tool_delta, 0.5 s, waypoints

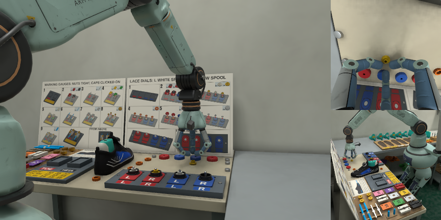R 81 234 831, 0 100 0, -79 0 61, 17, tips 0 -16 132, 14 8 132, -14 8 132. Base. Camera 265, 0 10 100, 100 4 0

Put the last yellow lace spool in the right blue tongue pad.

R500500522500500500501t500501500i500500500m500500500 B500500500
